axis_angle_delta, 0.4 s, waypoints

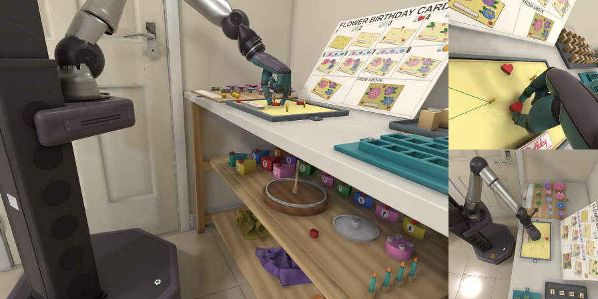R 361 -436 805, 1 -4 -100, 15 -99 4, 10, tips 15 29 125, 15 63 125, 7 44 71, -10 41 63, -22 40 57. Base. Camera -352 -697 901, 81 50 -31, 52 -85 0

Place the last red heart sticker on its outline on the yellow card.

position: -0.8 -0.4 2.5; rotation: -0.99 -0.11 -0.02 0.1; gripper: 0.0; thumb: 0.0 0.3 0.0; index: 0.0 -0.2 0.0; middle: 0.0 0.0 0.0; ring: 0.0 0.0 0.0; little: 0.0 0.0 0.0
base: 0.0 0.0 0.0
